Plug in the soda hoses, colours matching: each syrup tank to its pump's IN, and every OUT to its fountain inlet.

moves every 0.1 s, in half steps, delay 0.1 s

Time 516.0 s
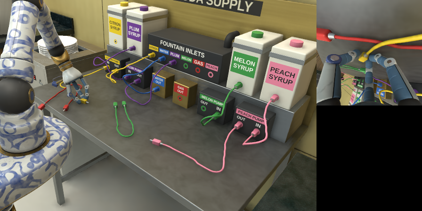C529 R421656541548584476549497587015t500468647i506504647m493503648e392542502

Rt500506500
R500502500t500506499
R492488497t500506498i493495496m511495494
R484474495503504500500t500516493i480488485m524488483
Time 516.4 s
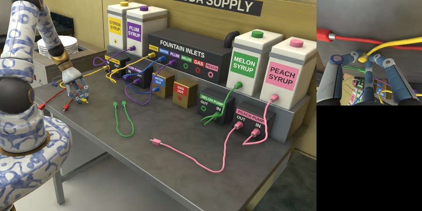C529 R421656541548584475549497587012t500472647i505504647m493503649e392542502

R473468490505526504500t500525488i470482473m533482471
R467472488508550509500t500520491i474486479m528485478
R464482488508566509500t500521490i473485477m529484475
R464490488506576509500t500524489i470483474m532483472
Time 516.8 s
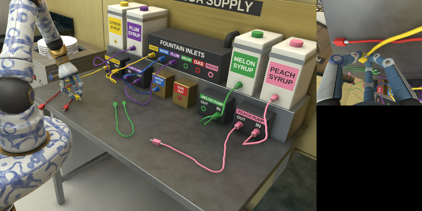C529 R415650539538587469569495572009t500474646i505502647m495502647e392539499

R464496488501580506500t500526487i468482470m534482468
R466500489498580503500t500527486i466481468m535481466
R465508486492574501500
R467516488490564500500
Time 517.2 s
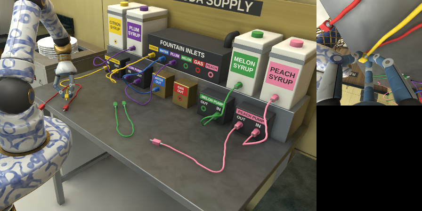C529 R406649536513588455597497522008t500474646i505502647m495502647e395541502

R473526490491540498500
R480530493496518499500
R488520496t500522490i472484476m530484474
R497508498t500519492i475486480m527485478
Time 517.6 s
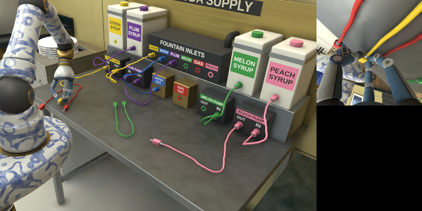C529 R400655534501585448600496497008t500474646i505502647m495502647e395546506

hold
hold
Rt500500498i491495493m512494491
Rt500484499i504503500m497503499
